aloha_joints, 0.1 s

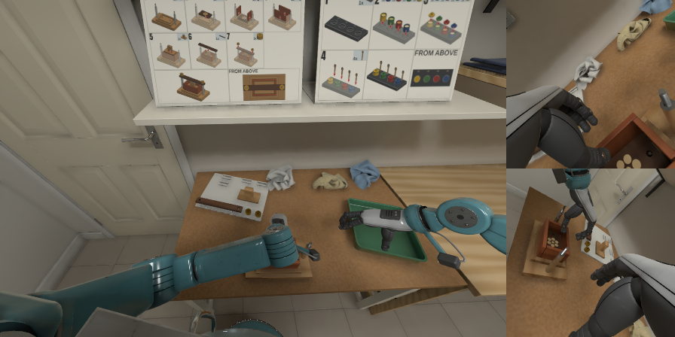R joints 57 70 -72 109 95 -46 -37, 413 -266 192, 0 0 -100, 42 91 0, 96, tips 15 -12 123, 21 106 124, 4 106 125. L joints 30 5 -66 102 -11 -94 73, 401 -23 120, 4 -4 -100, -99 -13 -3, 37, tips 15 -21 124, 21 -73 125, 4 -73 125. Torso joints 384. Base. Head 11 43. Camera 125 15 686, 72 13 -68, 18 -98 0
[0.522, 0.091, -1.150, 1.778, -0.193, -1.642, 1.267, 0.38, 0.015, -0.021, 0.124, 0.021, -0.073, 0.125, 0.004, -0.073, 0.125, 0.996, 1.222, -1.255, 1.900, 1.653, -0.805, -0.648, 1.00, 0.015, -0.012, 0.123, 0.021, 0.106, 0.124, 0.004, 0.106, 0.125, 0.384, 0.000, 0.000, 0.000, 0.184, 0.753]

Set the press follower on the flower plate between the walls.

[0.593, 0.118, -1.098, 1.698, -0.116, -1.556, 1.213, 0.38, 0.015, -0.021, 0.124, 0.021, -0.073, 0.125, 0.004, -0.073, 0.125, 0.995, 1.221, -1.255, 1.898, 1.653, -0.804, -0.649, 1.00, 0.015, -0.012, 0.123, 0.021, 0.106, 0.124, 0.004, 0.106, 0.125, 0.384, 0.000, 0.000, 0.000, 0.184, 0.753]
